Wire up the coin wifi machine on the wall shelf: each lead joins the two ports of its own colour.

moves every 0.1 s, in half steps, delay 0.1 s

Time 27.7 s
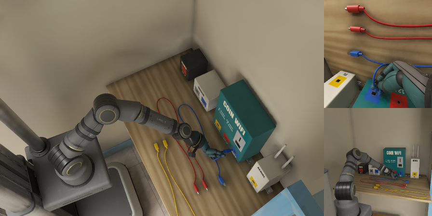C565 R557844359595502470499600505000t509544599i516528599m505537555e448774379

Ri498508504m500501503
Rt505492504
Rt505493504
Rt506495504
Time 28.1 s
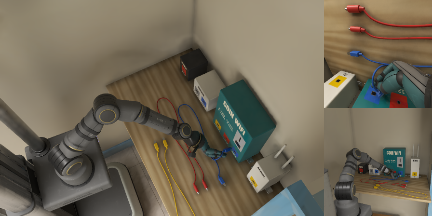C565 R557844359595502470499600505000t507541601i516532601m505537562e448774379

Rt506497504
Rt506498503
Rt506500501i499503501
Rt507510497i501493497m500499498
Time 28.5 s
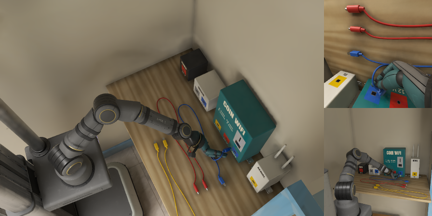C565 R557844359595502470499600505000t506540604i515535603m505538563e448774379

Rt508520492i503484491m500500497
Rt509525488i504480486m500500497
Rm500500497
Rt509519491i503488492m500500497
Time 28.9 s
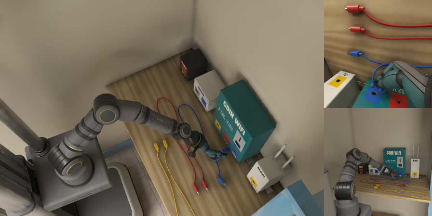C565 R557844359595502470499600505000t506545602i517526598m505539561e448774379

Rt508513494i501496497
Rt508508497i500500501m500500498
Rm500500498
Ri501497498
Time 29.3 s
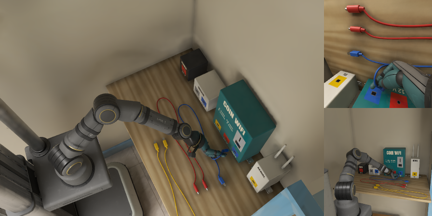C565 R557844359595502470499600505000t506546601i517527599m505540560e448774379

Rt508510496i501494496m500500498
R499500498507504500500m500500498
R497500499517508502500t508510496
R496500498530512504500t508510496i501495497
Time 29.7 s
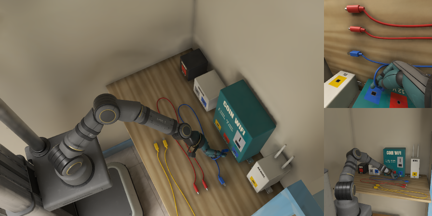C565 R557844359595502470499600505000t506546601i517527599m505541559e448774379

R494502497540518505500t508511496
R494502497550522506500t508511495i501494496
R494502497557524507500t509513494i502492495
R495500499561526506500t509515493i502491494
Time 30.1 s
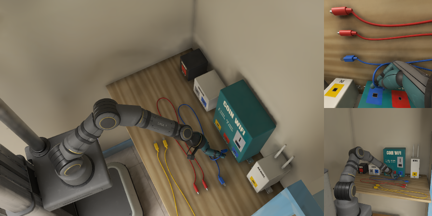C565 R556845358591513462498596528000t506547601i517527599m505542558e450769368

R496500498563526505500t509517492i503489492
R496500498563528505500t509517491
R498500497563528505500i502491493
R498500497563526505500
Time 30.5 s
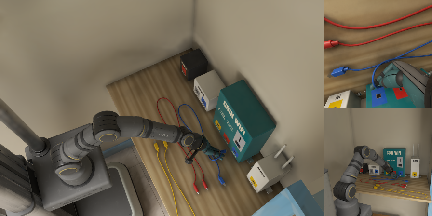C565 R555846358584530455502581559000t507549600i518524597m505542558e452766355

R498500497563526505500
R498500497563526505500
R496502498562526508500t508514493
R498502497562526508500
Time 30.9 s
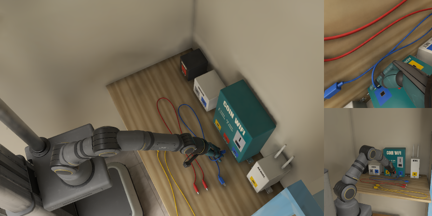C565 R554847357577547457511557582000t508551599i518523596m505543558e452767342

R497504495564526507500
R499504494563528505500i501494495
R497504495563528505500
R499504494556524505500
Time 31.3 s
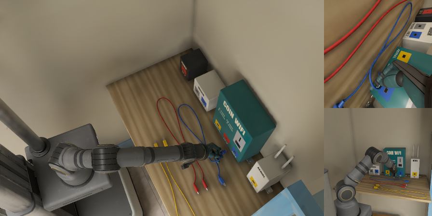C565 R553848357569562464521531593000t508550600i518522595m505543558e453769331

R497506495549520504500
R497506495536514502500
R496508498524510502500i501495496
hold
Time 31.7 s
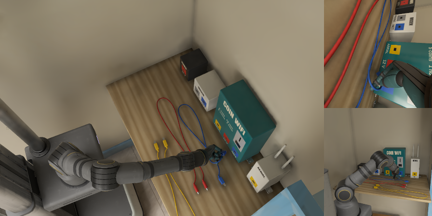C565 R553849356564573475532505595000t508550600i518522595m505543558e452774320

R499504498
hold
hold
hold
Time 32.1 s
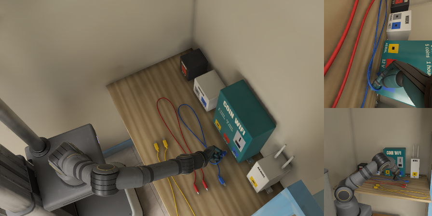C565 R552850356563574477534500594000t508550600i518522595m505543558e452776317

hold
hold
R501500502
R499500503
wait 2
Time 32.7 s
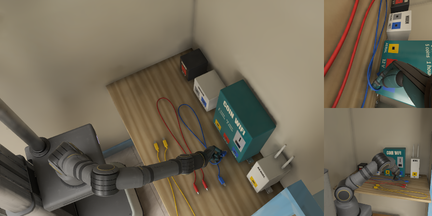C565 R552850356563574477534500594000t508550600i518522595m505543558e452776317

hold
R495496503
R487490505
R479480507
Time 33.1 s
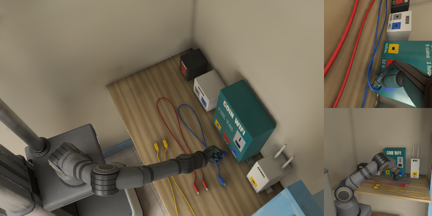C565 R552850356563574477534500594000t508550600i518522595m505543558e452776318

R475470509
R475464509
R477462508
R481466506
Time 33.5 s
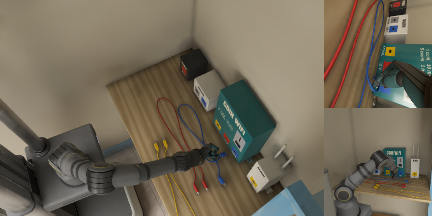C565 R548846358563574477534500594000t508550600i518522595m505543558e447771318

R487470505
R492478502
R497484502
hold
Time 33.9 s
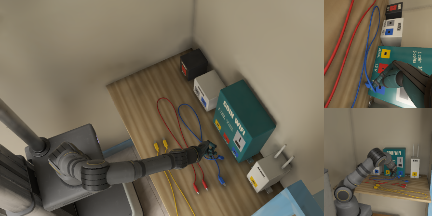C565 R546842359563574477534500594000t508550600i518522595m505543558e445768319

hold
hold
R500500500
hold
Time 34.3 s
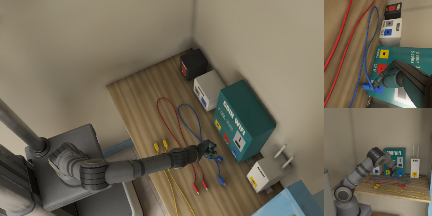C565 R546840359563574477534500594000t508550600i518522595m505543558e445767319

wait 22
R500498500
R496492498
R492486493
R482480485
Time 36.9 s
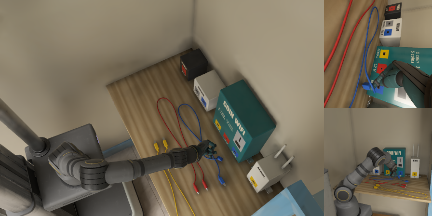C565 R546840359563574477534500594000t508550600i518522595m505543558e444767319

R474480478
R466486473
R464494473
R464506473
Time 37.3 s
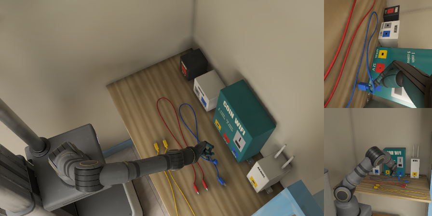C565 R541837355563574477534500594000t508550600i518522595m505543558e439765316

R466514473
R475522480
R482524485
R491522492
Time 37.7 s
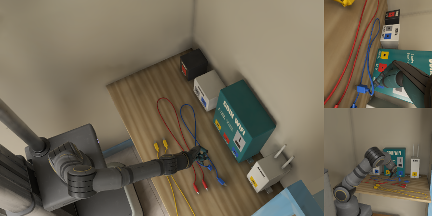C565 R536839351563574477534500594000t508550600i518522595m505543558e436765312

R495518496
R499512498
hold
Rt505487504i496520510m500497500
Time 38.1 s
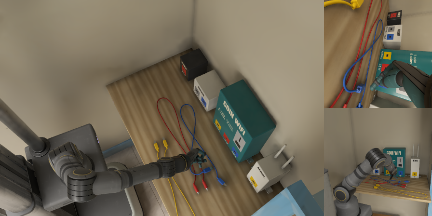C565 R535842351563574477534500594000t508550600i518522595m505543558e436766311

Rt504486504i497521511m500496501
R500500500i498519509m500496502
Rm500496502
Rt504497500i501505502m500498500
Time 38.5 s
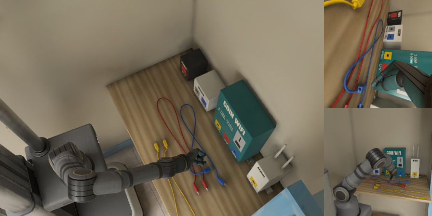C565 R535843351563574477534500594000t507543601i516534602m505539560e436766311

Rm500499498
hold
Rt503497501m500500498
B504500500
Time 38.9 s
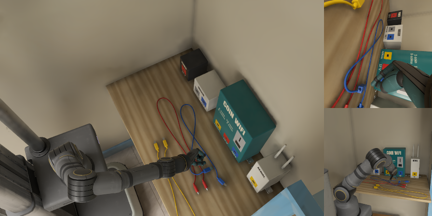C565 R535843351563574477534500594000t508543600i517535602m505537559e436766311

Ri501505502 B514501500
Rt502497501 B525502500
B528502500
Ri501504502 B519501500
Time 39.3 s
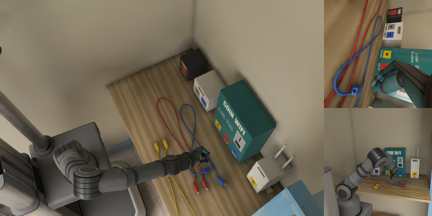C565 R543843354563574477534500594000t508542600i517536603m505537558e444766315

hold
hold
hold
hold
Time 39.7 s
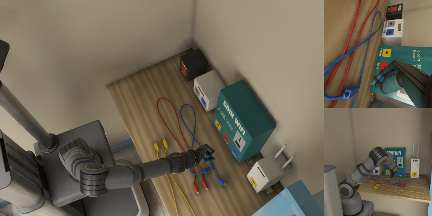C565 R544842355563574477534500594000t508542600i518537603m505537558e445766315

hold
hold
R494498494499490503500i501503501
R490496487500480504500t501495502i501504502
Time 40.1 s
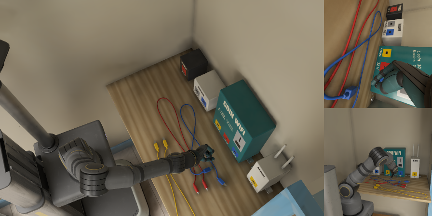C565 R544842355563575478533500594000t508541600i518537603m505537558e445767315

R484494479500466507500t501486503i500512504m500499502
R482490473501454509500t501479502i499520504m500499504
R479490468499444510500t501481501i499519502m500500504
R478492466500436512500t501488500i498512500
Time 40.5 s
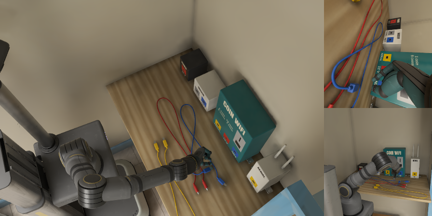C565 R541841352563577491512501599008t509524603i517553608m505536561e442775305

R476496466498434513500i498507499
R477498467499434514500t501498500
R478500469501438513500t502500501i499503498
R481502474500446512500i498502498
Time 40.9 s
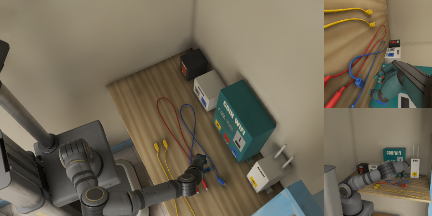C565 R538841348558581510481502598017t510518603i515558607m505537562e444783300

R484502477501458509500
R487502485500470507500
R491502489500482504500i499500500
R494502494499490503500t501501501
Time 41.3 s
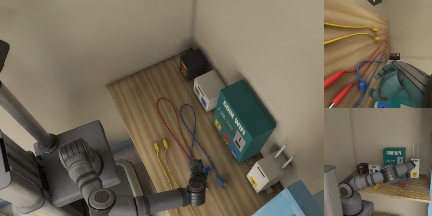C565 R535841344550584523458500591017t512519604i514560606m505537562e449789300

hold
R498500497
R499500498
hold
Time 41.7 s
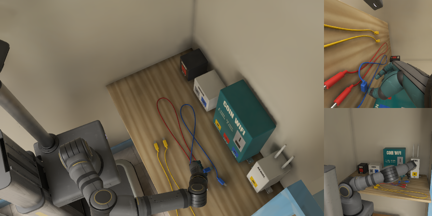C565 R534842344549584524456500590016t512520605i513560606m505537562e449790300

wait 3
R506508503498498501500
R512520505499498503500
R517532509498498504500
R518540511499498505500
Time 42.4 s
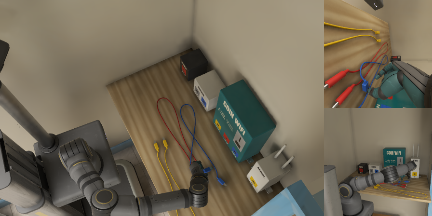C565 R535843344548584524455500589016t512520605i513560606m505537562e450790300

R514538508
R510532506
R506522503
R503514501
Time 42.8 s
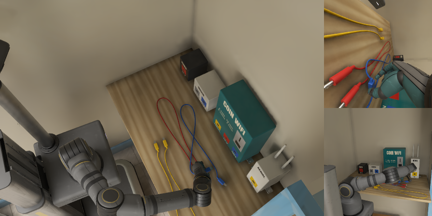C565 R537849345546585524454500589016t512520605i513560606m505537562e454793302

hold
hold
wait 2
Rt500506500i499494500
hold
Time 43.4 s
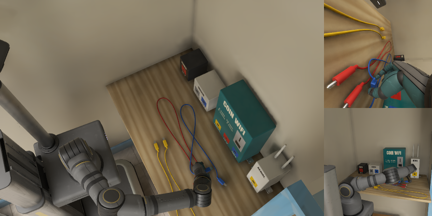C565 R537851345546585524455500589016t512520605i513560606m505537562e454794302

Rt500506500i500493500
Rt500505500i501493500
Rt500505500i501493500
Rt500503499i500496499
